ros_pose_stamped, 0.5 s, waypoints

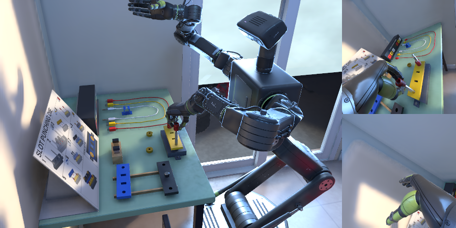R 469 -206 564, 85 51 17, 51 -86 2, 96, tips 15 -12 123, 21 106 124, 4 106 125, -13 107 122, -28 104 102. L 373 22 145, 10 -15 -98, -64 74 -18, 16, tips 15 -30 124, 24 -59 125, 6 -62 125, -10 -42 56, -22 -42 51. Camera 608 1001 815, -18 -83 -52, -98 21 0
right_pose: {position: {x: 0.4686, y: -0.2055, z: 0.5642}, orientation: {x: -0.619, y: -0.177, z: -0.740, w: 0.197}}
right_gripper: {position: 0.0960}
right_thumb: {thumb_x: 0.0150, thumb_y: -0.0120, thumb_z: 0.1231}
right_index: {index_x: 0.0211, index_y: 0.1056, index_z: 0.1242}
right_middle: {middle_x: 0.0040, middle_y: 0.1063, middle_z: 0.1253}
right_ring: {ring_x: -0.0125, ring_y: 0.1067, ring_z: 0.1216}
right_little: {little_x: -0.0281, little_y: 0.1044, little_z: 0.1022}
left_pose: {position: {x: 0.3734, y: 0.0218, z: 0.1449}, orientation: {x: -0.346, y: 0.934, z: -0.088, w: 0.020}}
left_gripper: {position: 0.0158}
left_thumb: {thumb_x: 0.0147, thumb_y: -0.0296, thumb_z: 0.1242}
left_index: {index_x: 0.0236, index_y: -0.0589, index_z: 0.1254}
left_middle: {middle_x: 0.0058, middle_y: -0.0619, middle_z: 0.1250}
left_ring: {ring_x: -0.0104, ring_y: -0.0422, ring_z: 0.0561}
left_little: {little_x: -0.0221, little_y: -0.0418, little_z: 0.0508}

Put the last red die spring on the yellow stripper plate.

right_pose: {position: {x: 0.4687, y: -0.2054, z: 0.5641}, orientation: {x: -0.618, y: -0.177, z: -0.740, w: 0.198}}
left_pose: {position: {x: 0.3734, y: 0.0213, z: 0.1082}, orientation: {x: -0.346, y: 0.934, z: -0.087, w: 0.020}}
left_gripper: {position: 0.0010}
left_thumb: {thumb_x: 0.0158, thumb_y: -0.0416, thumb_z: 0.1211}
left_index: {index_x: 0.0230, index_y: -0.0525, index_z: 0.1234}
left_middle: {middle_x: 0.0058, middle_y: -0.0564, middle_z: 0.1230}
left_ring: {ring_x: -0.0106, ring_y: -0.0421, ring_z: 0.0562}
left_little: {little_x: -0.0217, little_y: -0.0418, little_z: 0.0507}
